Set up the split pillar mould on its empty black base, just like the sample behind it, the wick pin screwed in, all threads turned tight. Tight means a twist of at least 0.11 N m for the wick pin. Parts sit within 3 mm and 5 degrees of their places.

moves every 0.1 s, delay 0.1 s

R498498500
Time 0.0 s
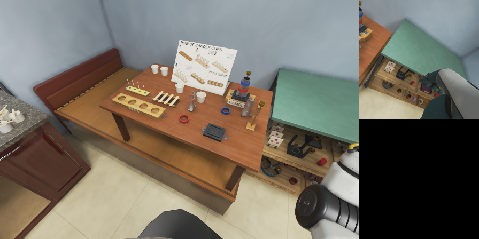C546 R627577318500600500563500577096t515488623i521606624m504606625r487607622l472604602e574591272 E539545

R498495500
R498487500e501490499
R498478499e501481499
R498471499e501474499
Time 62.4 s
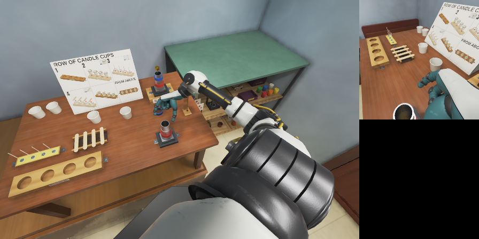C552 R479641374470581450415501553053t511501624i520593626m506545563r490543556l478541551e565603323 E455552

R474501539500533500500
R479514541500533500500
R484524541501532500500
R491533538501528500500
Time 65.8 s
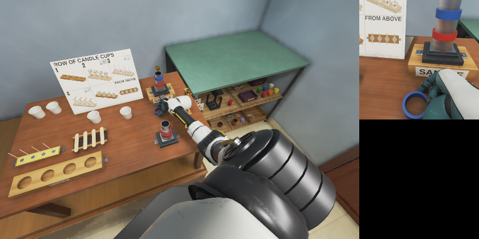C552 R470678410443582491485500599044t515507625i515587626m506544573r490540565l479539559e530621316 E455552

Rt500502500i500497500r500500501l500500501
Rt500504500i500497500
Rt500504500i500497500
Rt500503500i500497500
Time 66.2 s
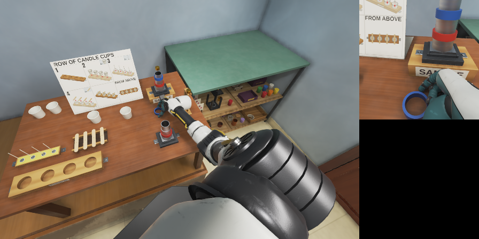C552 R470678410443582491485500599041t515508625i515584626m506544574r490540566l478539560e530621316 E455552

Rt500503500i500497500
Ri500497500
Rt500503500i500496500
Rt500503500i500496500
Rt500503500i500496500
Rt500503500i500495500
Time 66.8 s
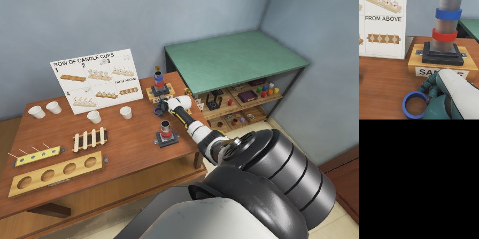C552 R470678410443582491485500599035t515512625i515579626m506544574r490540566l478539560e530621316 E455552

Rt500504500i500495500
Ri500494500
Rt500502499i500496499
Rt500508499i501491498m500500498r500500498l501500498
Rt500514498i501487497m500500497r500500497
Rt501515499i502487498m500500497l501500497
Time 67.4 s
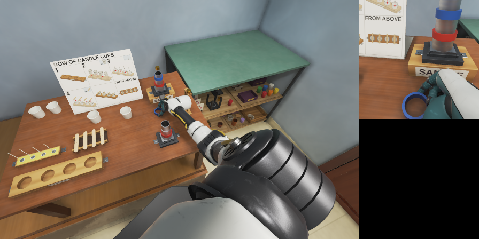C552 R470678410443582491485500599032t515512624i515575625m506544572r490540564l479539558e530621316 E455552

R500496498t501517498i502486498m500500497r500500497l501500497
R500488498m500500497r500500497
R499477497501499500500t501515498i501485498m500500497l500500498
R496465492501496500500m500500497r500500497l500500498
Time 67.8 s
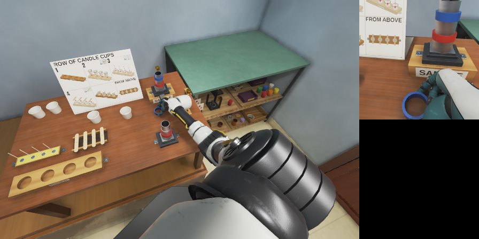C552 R470675409443582491484500599031t515514624i516576625m506544568r490540561l479539555e532621316 E455552

R492458486500492500500
R489453480500489500500i501485497m500500497r500501497l500501498
R487451476500486500500
R486451473499484500500m500500497r500501498l500501498
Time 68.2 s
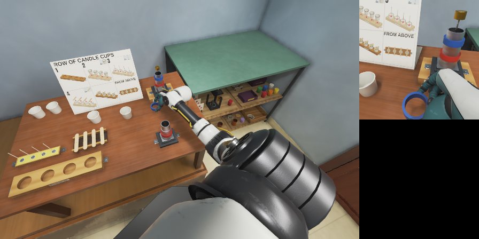C552 R466658403445582484472500596031t516514624i515575625m506544565r490541558l479540553e538621315 E455552

R487452471499482501500
R492455468499478501500
R499460464500474500500m500501499r499501499l500501499
R509469462500469500500
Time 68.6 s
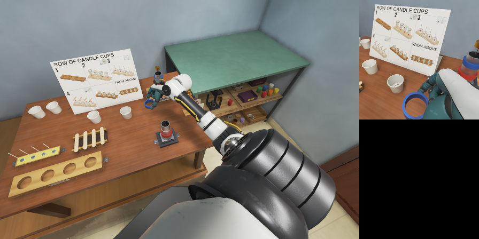C552 R463641390451582469446500584031t516514624i515575625m506544563r490541557l478541551e546616319 E455552

R518482460500467500500
R527495462499466500500t500515498r500501499
R532503463499465500500
R533507465499466500500
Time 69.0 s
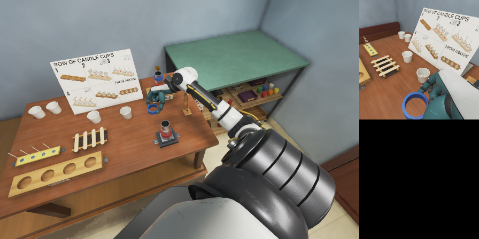C552 R473638375470582451415500552031t515514624i515575625m506545563r490542556l478541551e558607324 E455552

R531508468499469501500
R523509476499477501500
R515509485499485500500
R506505493500493500500
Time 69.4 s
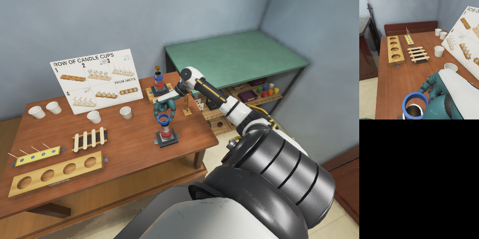C552 R483642364487582444402500522031t515514624i515575625m506545563r490543556l478541551e561605324 E455552

hold
R500499499
hold
hold
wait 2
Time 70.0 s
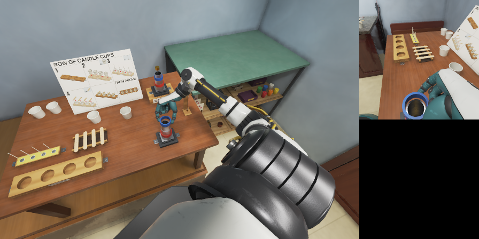C552 R483643364488582443402500520031t515514624i515575625m506545563r490543556l478541551e561605324 E455552

R499499499
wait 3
R499502498
R498506498
R498509498
R498510499
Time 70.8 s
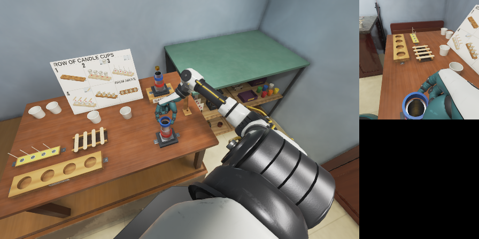C552 R483644364488582443402500520031t515514624i515575625m506545563r490543556l478541551e560607324 E455552

R499515499
R500519499
R500518499
R500513499
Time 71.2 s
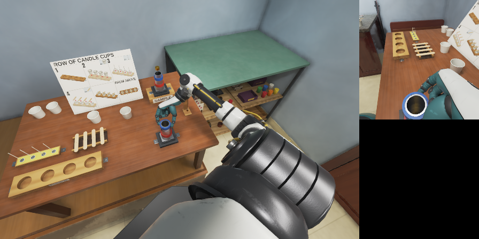C552 R483651364488582443402500520031t515514624i515575625m506545563r490543556l478541551e557610322 E455552

R499506499
hold
hold
Rt497493500i499506500r500501500
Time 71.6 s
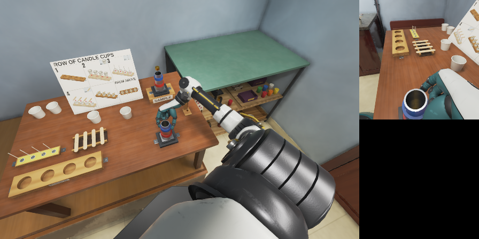C552 R483654364488582443402500520032t515513624i515575625m506545563r490543556l478541551e556611322 E455552

Rt497489499
Ri498506500
Rt498491499i500507500
Rt499498500i502506500
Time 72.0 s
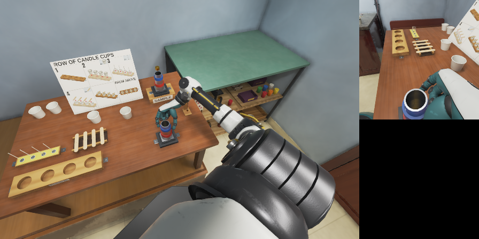C552 R483654364488582443402500520046t513503623i513582625m506545563r490543556l478541551e556611321 E455552

Rt499502501i502505500
Rt500504501i502504500
Ri503502500
hold
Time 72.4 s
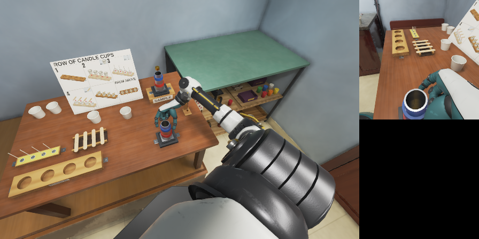C552 R483654364488582443402500520046t512505624i516588625m506545563r490543556l478541551e556611321 E455552

Ri503500500
Ri503500500
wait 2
R500489502
R502479506
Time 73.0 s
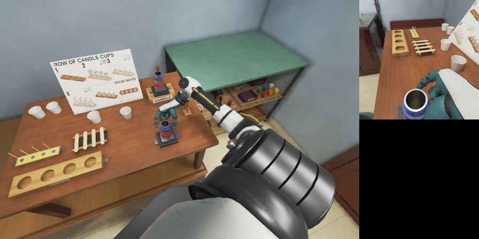C552 R483653364488582443402500520046t512505624i521588625m506545563r490543556l478541551e556610322 E455552

R505467514503498499500
R510463521506495499500
R517463528511490499500
R523468534515487499500
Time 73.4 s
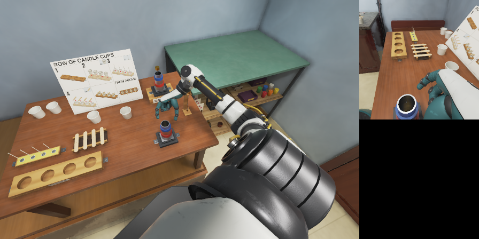C552 R487640372493586449401500513046t512505624i521588625m506545563r490543556l478541551e557603328 E455552

R527472538518485499500
R528475539518484499500
R529478539519484500500
R530480540519484502500
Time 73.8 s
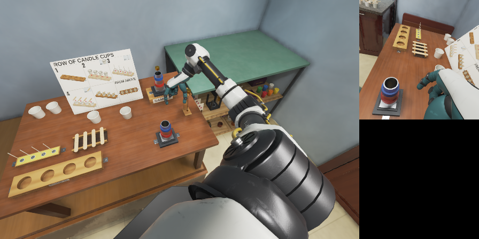C552 R499631389502596472400500492046t512505624i521588625m506545563r490543556l478541551e554596335 E455552

R530484539519484503500
R529487537518484503500
R523490528514488503500
R516493519510491502500
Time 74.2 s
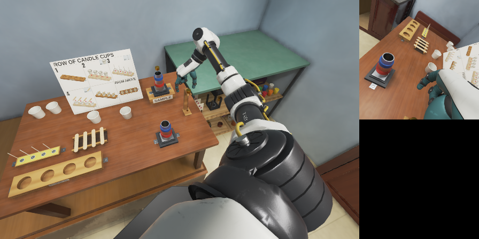C552 R510626404501600495404499472046t512505624i521588625m506545563r490543556l478541551e550589340 E455552

R508496509
R502498502502498500500
R500498498501500500500
hold
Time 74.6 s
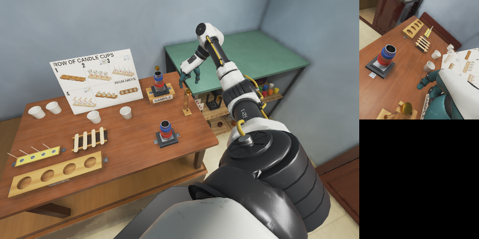C552 R512626407500600500405500468046t512505624i521588625m506545563r490543556l478541551e549588341 E455552

R500498498
R500502498t503510500i494487500m500499512r500497510l501498509
R499508499
R500515499t503510500i496488500
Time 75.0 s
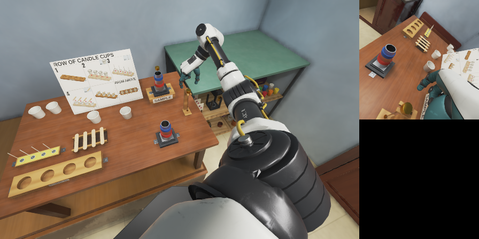C552 R512627408500600500405500468034t514512625i516578626m506543572r490540563l479539557e548588341 E455552

R499519499t501507500
R500518498t500502500i500496500m500500499
R500514497t500501500i500499500m500499500
R500508497t500501500i500497500m500499500
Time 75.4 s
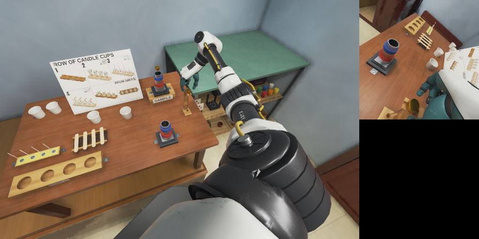C552 R512635408500600500405500468026t515517625i515573626m506543574r490540566l479539560e547590340 E455552

R500503498t500502500i500501500m500500501
hold
hold
hold
hold
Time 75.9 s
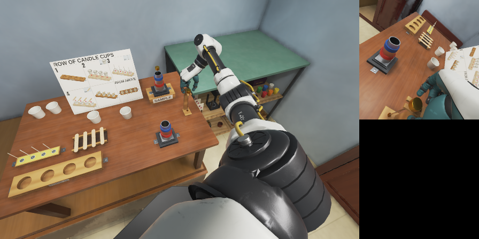C552 R512636408500600500405500468024t515519625i515574626m506543575r490540566l479539560e546591340 E455552

hold
R500497497
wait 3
Rt500505500i500494500
hold
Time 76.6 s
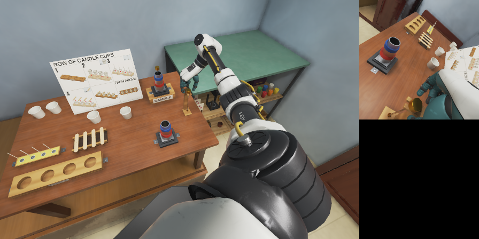C552 R512636408500600500405500468023t515520625i515573626m506543575r490540566l479539560e547591340 E455552

Rt500505500i500494500
Rt500505500i500494500
Rt500505500i500494500
Rt500505500i500494500
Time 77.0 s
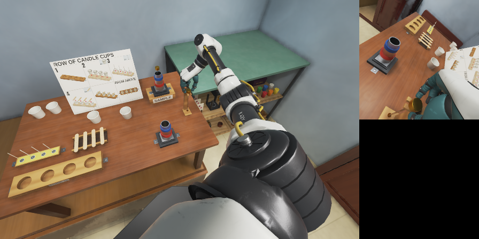C552 R512636408500600500405500468013t515526625i515565626m506543575r490540566l479539560e547591340 E455552

Rt500505500i500498500
Rt500504499i500494499
Rt501512496i502486495m500500497r500500498l500500498
Rt502520493i504479492r500500497
R501497497t502522493i504478492m500500497l501500497
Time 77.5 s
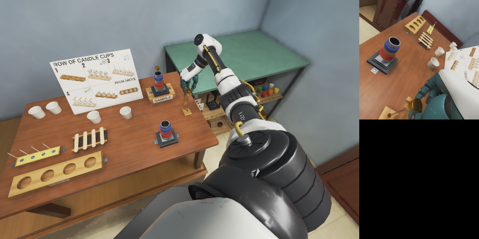C552 R512636408500600500405500468010t515528624i515563626m506543573r490540565l479539559e547591340 E455552

R503491492m500500497r500500497
R505485486m500500497r500500497l501501498
R507481480t503522493m500500497l500500498
R507479475i503479492m500500497r500500497l500500498
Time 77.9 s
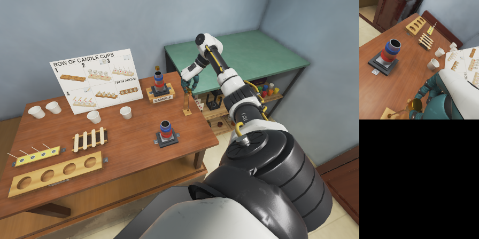C552 R514633404500600500405500468009t514529624i516562626m507544569r490540561l479540556e556590337 E455552

R498475471500499500500
R486470470500497500500m500500497r500501497l500501498
R475466468499496501500
R471464467499496501500t504522493m500500497r500501498l500501498
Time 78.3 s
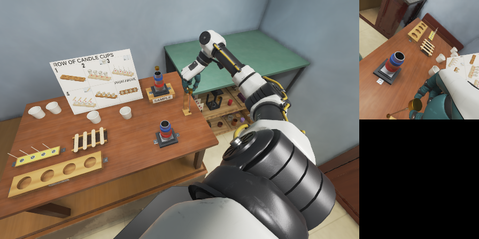C552 R511623394500600501406501466009t514529624i517562626m507544566r490541558l479540553e568584335 E455552

R470463466500496500500
R471463466500495500500
R470464465499495501500m500501499r499501499l500501499
R470467465499495501500
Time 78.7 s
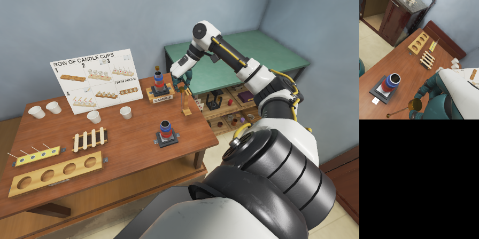C552 R499609381500600501408500460009t515529624i517562626m507544564r490541557l478541552e570580335 E455552

R467474463499495500500
R467483462500495500500t505522493m500501499r500501499
R472495468500496500500
R480504477500497500500
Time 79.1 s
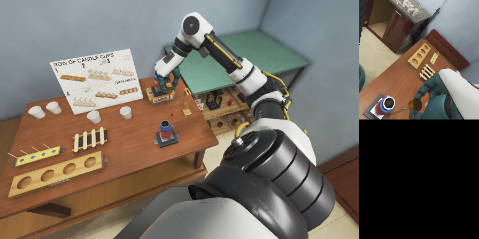C552 R487601367500600500411500454010t515529624i517562626m507545563r490542556l478542551e563586337 E455552

R489505488
hold
hold
hold
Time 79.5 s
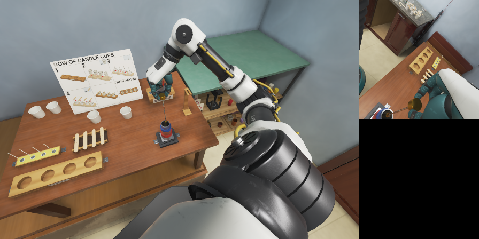C552 R483603363500600500412500452010t516529624i517562626m507545562r490543556l478542551e560590336 E455552

hold
hold
R498499499
hold
hold
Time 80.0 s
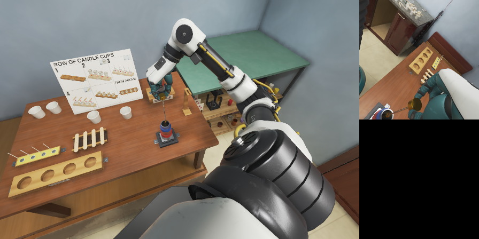C552 R483603363500600500412500452010t516529624i517562626m507545562r490543556l478542551e560590336 E455552

hold
R499507499500500501500
R499516499501500501500
R499528499501500501500
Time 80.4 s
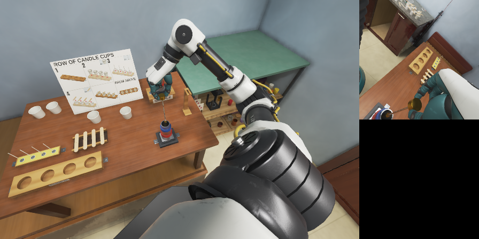C552 R483605363499600500412499452010t516529624i517562626m507545562r490543556l478542551e561591335 E455552

R499535499501500501500
R499541499
R499543499
R499540499
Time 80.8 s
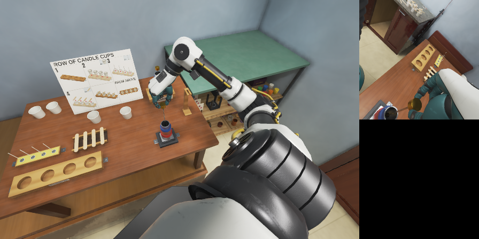C552 R483620363498600501412499452010t516529624i517562626m507545562r490543556l478542551e562598330 E455552

R499535499
R499526498
R500518498
R500508499
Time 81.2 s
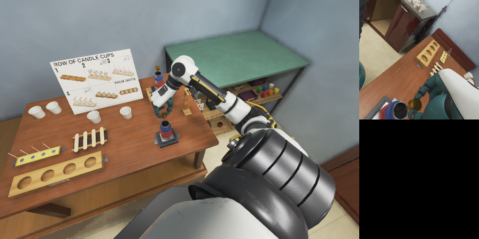C552 R483633363498600501412499452010t516529624i517562626m507545562r490543556l478542551e560605325 E455552

hold
hold
hold
hold
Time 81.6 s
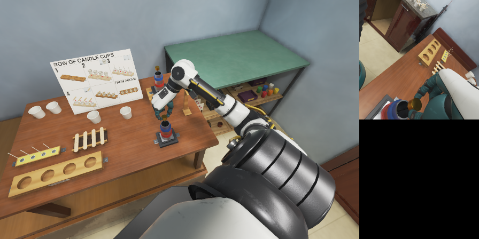C552 R483635363498600501412499452010t516529624i517562626m507545562r490543556l478542551e560605325 E455552

R498499499
R498500500
R498501500
R499501500
R500502499
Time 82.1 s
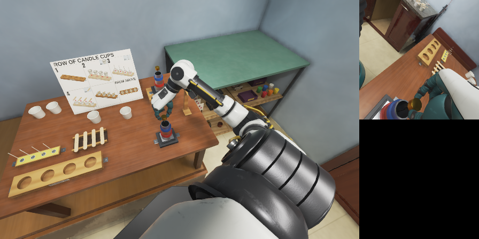C552 R482636364498600501412499452010t516529624i517562626m507545562r490543556l478542551e559606325 E455552

R500502499
R500502498
hold
hold
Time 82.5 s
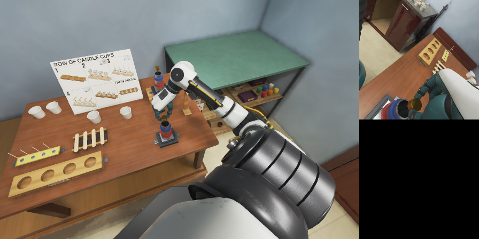C552 R483637363498600501412499452010t517529624i517562626m507545562r490543556l478542551e559606324 E455552

hold
Rt502511497i500489497
Rt499500500i500499500
Rt500498500i500502500
Rt500496500i501504500
Rt500493500i500509500m500499503r500499502l500499501
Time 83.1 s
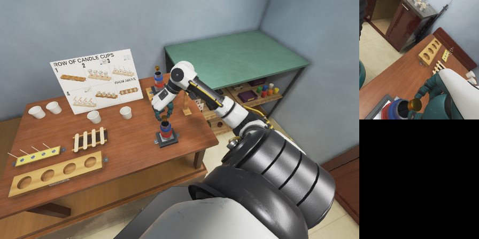C552 R483637363498600501412499452013t516526625i517564626m507545562r490543556l478542551e559606324 E455552

Rt499494500i499508500m500499506r500497503l501498505
Rt499498500i498505500r500498506l500499503
R499498499m500500506r500499504l501498504
Rm500500506r500500503l501498503
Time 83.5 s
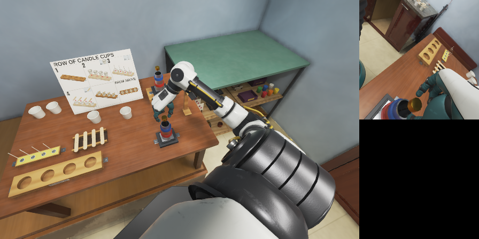C552 R483637363498600501412499452022t516521625i516572626m507544568r490540560l478540555e559606324 E455552

R501498498499500499500m500499505r500500502
R502499497499500498500r500500502l500500502
R501499498r500500502
Rm500500501r500500502l500500501
